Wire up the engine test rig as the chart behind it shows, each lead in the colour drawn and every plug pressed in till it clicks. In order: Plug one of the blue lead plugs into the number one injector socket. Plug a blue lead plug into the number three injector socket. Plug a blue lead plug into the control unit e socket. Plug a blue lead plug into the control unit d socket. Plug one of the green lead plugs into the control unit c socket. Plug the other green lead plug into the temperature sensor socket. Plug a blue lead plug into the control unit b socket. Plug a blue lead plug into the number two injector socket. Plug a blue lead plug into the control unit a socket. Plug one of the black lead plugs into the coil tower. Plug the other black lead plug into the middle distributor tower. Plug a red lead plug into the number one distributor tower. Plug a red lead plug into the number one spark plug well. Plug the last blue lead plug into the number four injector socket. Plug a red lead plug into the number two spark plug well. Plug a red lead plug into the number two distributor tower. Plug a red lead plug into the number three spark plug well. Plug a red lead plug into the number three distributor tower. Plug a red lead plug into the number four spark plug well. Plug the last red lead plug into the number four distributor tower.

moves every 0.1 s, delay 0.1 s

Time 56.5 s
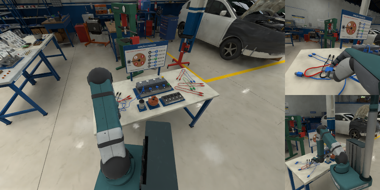C545 R438678403450577539532474591004t515533624i516560625m506545563e461560342 E415545

R555484523503502480500
R554484527502501480500
R551485532501500480500
R550485535501500480500
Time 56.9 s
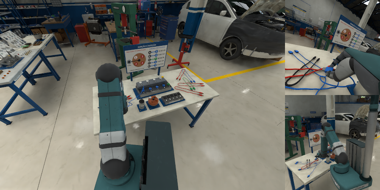C545 R460672414474587542524463590004t515533624i516560624m506545563e472554339 E415545

R549485537500499480500
R549484537500498480500
R549485537499498480500
R548486536498498481500
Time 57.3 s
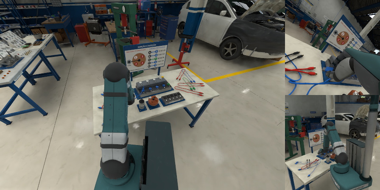C545 R480666429498591542511459591004t515533624i516560624m506545563e480553338 E415545

R548486536498497481500
R546486534498497482500
R530491521499498488500
R512496508
